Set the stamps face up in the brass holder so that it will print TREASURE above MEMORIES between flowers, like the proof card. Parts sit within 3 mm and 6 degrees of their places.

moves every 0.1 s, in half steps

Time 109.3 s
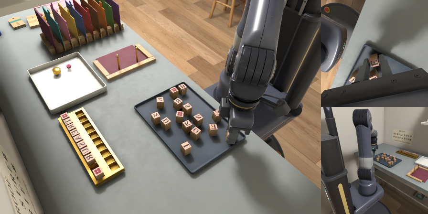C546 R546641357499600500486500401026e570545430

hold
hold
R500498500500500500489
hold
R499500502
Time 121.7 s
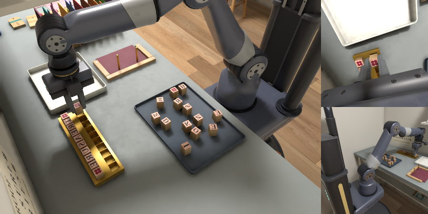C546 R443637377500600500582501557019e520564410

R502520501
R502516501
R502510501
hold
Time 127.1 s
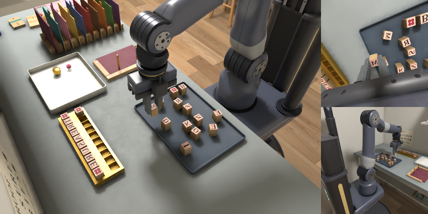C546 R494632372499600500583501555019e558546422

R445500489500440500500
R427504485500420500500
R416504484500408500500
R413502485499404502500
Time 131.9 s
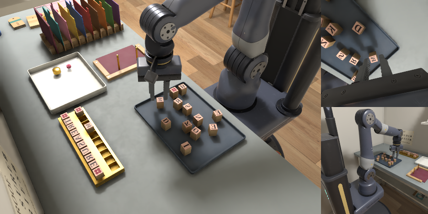C546 R500635387499600500400499490026e565545429

R509498505500494500500
hold
hold
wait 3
R498500499
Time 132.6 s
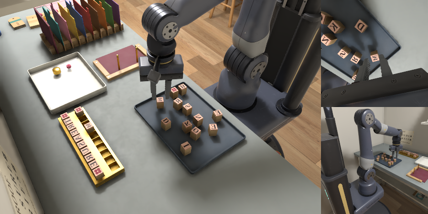C546 R500635388499600500401499489026e567545430

hold
hold
hold
R499514502
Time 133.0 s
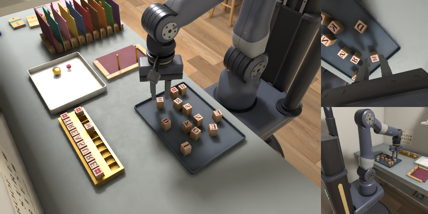C546 R500636387499600500401499489026e566545429

R498526504
R499528502
R500520500
R502510501
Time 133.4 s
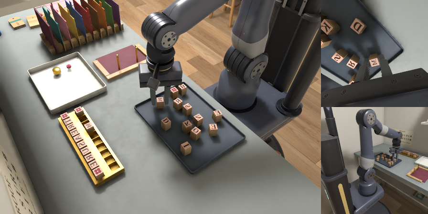C546 R500641388499600500401499489026e564545428

hold
hold
hold
R499500502500500500489
hold
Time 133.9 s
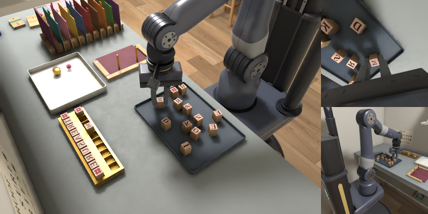C546 R500641388499600500401499489020e564545428

hold
hold
R500484500
R500458500
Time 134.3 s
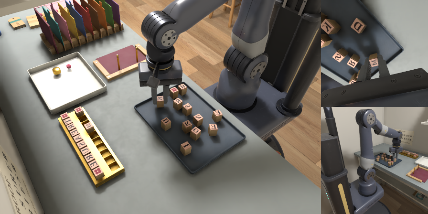C546 R500639388499600500401499489019e565545428

R498450499500502500500
R494462499500508500500
R484480496501522498500
R471492492500540500500
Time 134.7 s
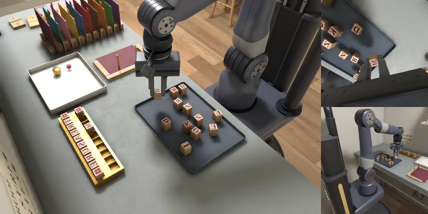C546 R498632387500600500400500497019e566545429

R455500488500564500500
R438502484500588500500
R429504481500600500500
R425502479500604500500
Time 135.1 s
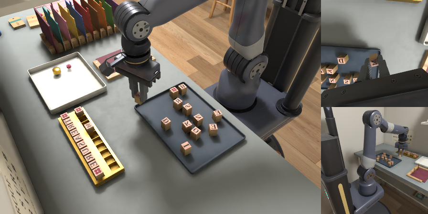C546 R484632383500600500422500563019e555547423

R427502480500604500500
R426502482500606500500
R427502480499606502500
R427502480499606502500
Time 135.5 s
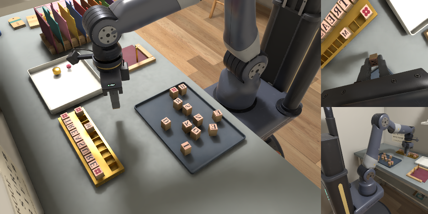C546 R467633378500600500490500600019e541551417

R427500480500604500500
R429500481500604500500
R435500482500596500500
R440500485500586500500
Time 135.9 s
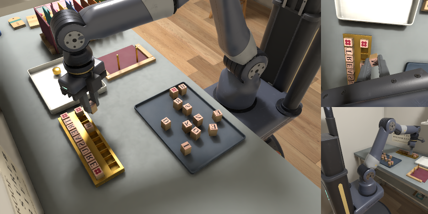C546 R452633374500600500560500580019e528558411

R455500488499566502500
R470498493499546502500
R484498496500526500500
R494498499500512500500
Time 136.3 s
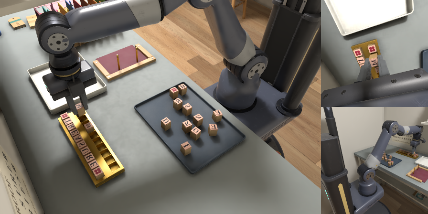C546 R446633372500600500582500558019e522563409

hold
hold
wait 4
R504498502
hold
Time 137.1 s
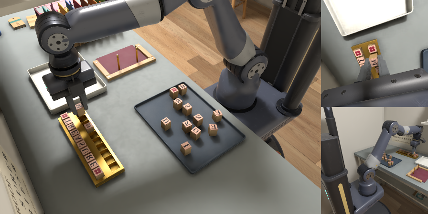C546 R446633373500600499582500557019e522563409

hold
hold
R500516500
R500530500
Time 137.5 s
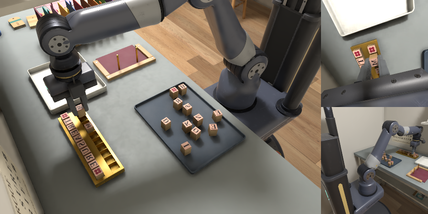C546 R446635372500600500582500557019e522563409

R502532501
R502524501
R502520501
R502516501
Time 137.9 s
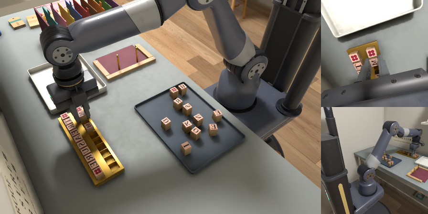C546 R446641372500600499582500557019e521564408

R502510501
hold
hold
R501502503500500500510
R501502503500500500507
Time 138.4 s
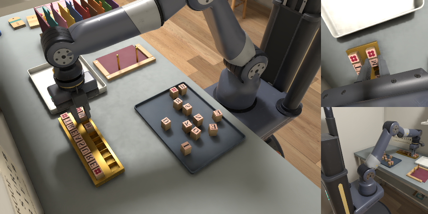C546 R446641372500600500582500557024e521564408

hold
hold
R500490500
R500472500
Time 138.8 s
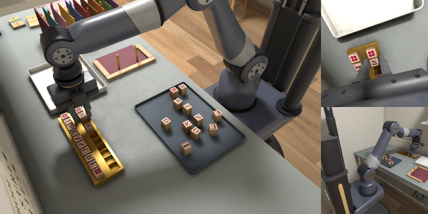C546 R446640372500600500582500557026e521564408

R504464500500498500500
R511472501500496500500
R528484503500488500500
R552494504500480500500
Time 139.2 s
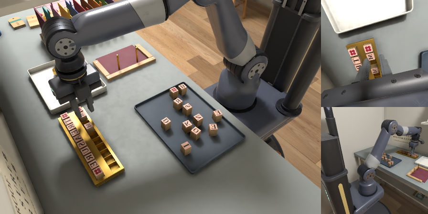C546 R450635373500600500578500563026e524561409

R581498504500468500500
R609498502500456500500
R626498504500450500500
R632500505500448500500
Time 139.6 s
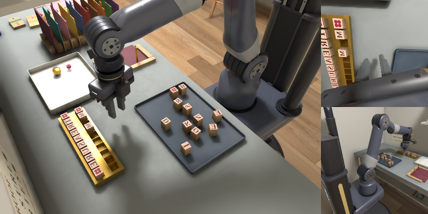C546 R474635373499600500554500584026e540552414

R631500504498450499500
R631500504498448499500
R630500506500448500500
R630500506501448498500
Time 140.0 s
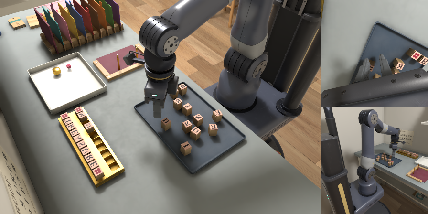C546 R503636374499600500517501599026e561546424

R629500504501450498500
R629500504501450498500
R622498504499452497500
R604498504499458497500
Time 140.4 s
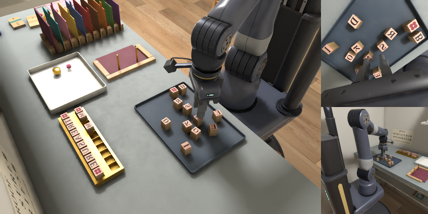C546 R529636375499600500480500598026e574545437

R582498502501466498500
R554498501501478498500
R531498500499488497500
R513500500
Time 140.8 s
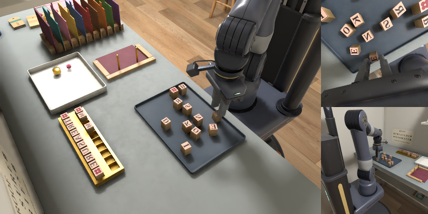C546 R540636376500600500466500594026e577546444

R503500499500498500500
hold
hold
R498512499
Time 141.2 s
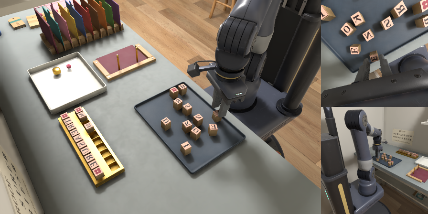C546 R540636375499600500466500594026e577546445

R498524499
R498524499
R499518502
R499510502
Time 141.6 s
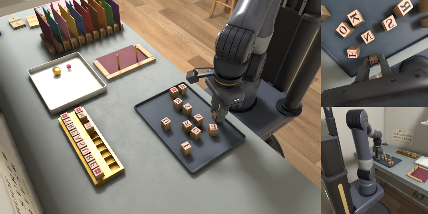C546 R540641375499600500466500594026e576546442

hold
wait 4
R498502499
hold
R497500501
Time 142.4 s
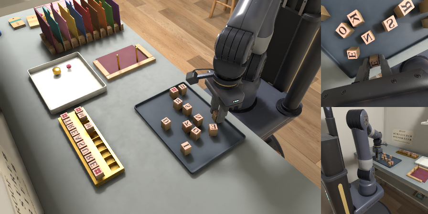C546 R540641375499600500466500594026e576546442

hold
hold
R500500500500500500489
hold
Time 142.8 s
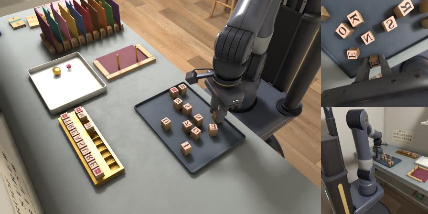C546 R540641375499600500466500594023e576546442

hold
hold
R499494502
R499472502
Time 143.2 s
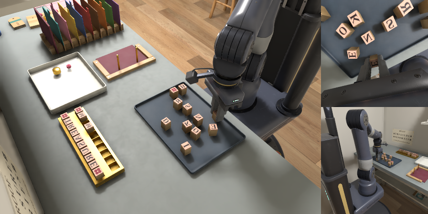C546 R540640375499600500466500594019e576546442

R498450499
R494454499500496500500
R484472501500490500500
R462488499500478500500
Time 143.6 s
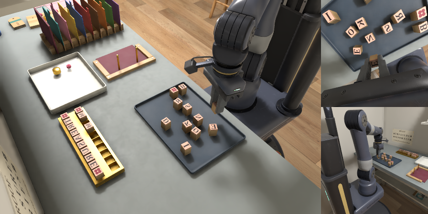C546 R537632375499600499460500592019e578546444

R437496495500464500500
R410502492500448500500
R387502491500436500500
R378502491500430500500
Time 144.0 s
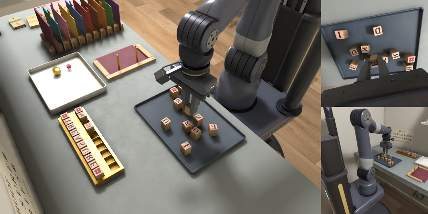C546 R516632373501600500427501568019e572545433

R374502491499426502500
R374504491499426502500
R372502490499426502500
R375502489500428504500
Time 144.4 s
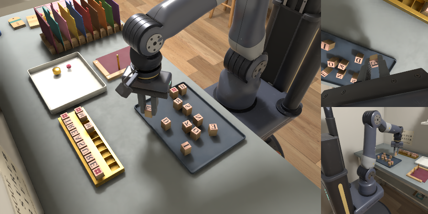C546 R492633371501600499404501526019e555547420

R375502489500426504500
R378502491499426502500
R377500490499428502500
R390500490499436502500
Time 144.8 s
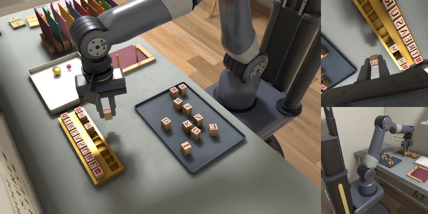C546 R462633369500600500406500466019e535555411

R412500493499446502500
R437500496499460502500
R458498499499474502500
R480498499499488502500
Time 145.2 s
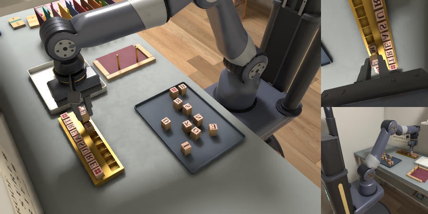C546 R450633368500600499418500443019e524562407

hold
hold
R502498501
hold
hold
R502498501
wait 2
R504512502500498500500
